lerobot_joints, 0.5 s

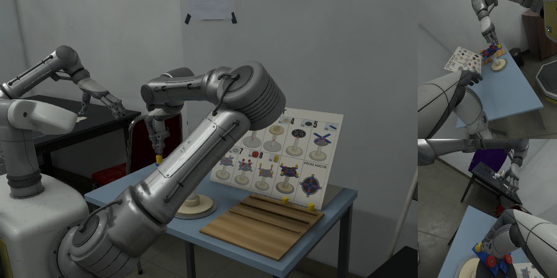R joints 126 53 -85 118 124 -44 9, 470 73 210, 0 0 -100, 18 98 0, 0, tips 17 44 134, 19 55 136, 7 47 80, -11 43 70. L joints 81 99 -47 95 136 -91 -39, 509 448 235, 0 0 -100, -36 93 0, 104, tips 6 35 118, 25 -136 118, 7 -137 118, -12 -138 114. Torso joints 475. Base. Camera -252 -830 611, 68 66 -31, 68 -73 -5
{"right_j1.pos": 126.1, "right_j2.pos": 53.1, "right_j3.pos": -85.1, "right_j4.pos": 117.9, "right_j5.pos": 123.8, "right_j6.pos": -44.3, "right_j7.pos": 9.0, "right_grip.pos": 0, "right_thumb_x.pos": 17.4, "right_thumb_y.pos": 43.8, "right_thumb_z.pos": 134.4, "right_index_x.pos": 19.4, "right_index_y.pos": 54.9, "right_index_z.pos": 135.6, "right_middle_x.pos": 7.1, "right_middle_y.pos": 47.1, "right_middle_z.pos": 79.6, "right_ring_x.pos": -10.7, "right_ring_y.pos": 43.4, "right_ring_z.pos": 70.5, "left_j1.pos": 80.6, "left_j2.pos": 98.7, "left_j3.pos": -46.8, "left_j4.pos": 94.8, "left_j5.pos": 136.3, "left_j6.pos": -90.6, "left_j7.pos": -39.1, "left_grip.pos": 100, "left_thumb_x.pos": 6.1, "left_thumb_y.pos": 35.2, "left_thumb_z.pos": 117.5, "left_index_x.pos": 24.5, "left_index_y.pos": -136.1, "left_index_z.pos": 117.8, "left_middle_x.pos": 6.7, "left_middle_y.pos": -136.8, "left_middle_z.pos": 118.3, "left_ring_x.pos": -11.6, "left_ring_y.pos": -137.6, "left_ring_z.pos": 114.0, "t1.pos": 474.5, "forward.pos": 0.0, "left.pos": 0.0, "turn_left.pos": 0.0}

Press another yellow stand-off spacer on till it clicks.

{"right_j1.pos": 125.8, "right_j2.pos": 52.9, "right_j3.pos": -85.6, "right_j4.pos": 118.5, "right_j5.pos": 123.0, "right_j6.pos": -43.5, "right_j7.pos": 9.4, "right_grip.pos": 0, "right_thumb_x.pos": 18.2, "right_thumb_y.pos": 47.9, "right_thumb_z.pos": 132.6, "right_index_x.pos": 19.3, "right_index_y.pos": 51.6, "right_index_z.pos": 134.6, "right_middle_x.pos": 7.1, "right_middle_y.pos": 47.1, "right_middle_z.pos": 73.6, "right_ring_x.pos": -10.7, "right_ring_y.pos": 44.4, "right_ring_z.pos": 65.1, "left_j1.pos": 80.6, "left_j2.pos": 98.7, "left_j3.pos": -46.8, "left_j4.pos": 94.8, "left_j5.pos": 136.3, "left_j6.pos": -90.6, "left_j7.pos": -39.1, "left_grip.pos": 100, "left_thumb_x.pos": 5.8, "left_thumb_y.pos": 35.1, "left_thumb_z.pos": 117.5, "left_index_x.pos": 24.5, "left_index_y.pos": -136.1, "left_index_z.pos": 117.9, "left_middle_x.pos": 6.6, "left_middle_y.pos": -136.9, "left_middle_z.pos": 118.2, "left_ring_x.pos": -11.6, "left_ring_y.pos": -137.6, "left_ring_z.pos": 114.1, "t1.pos": 474.5, "forward.pos": 0.0, "left.pos": 0.0, "turn_left.pos": 0.0}
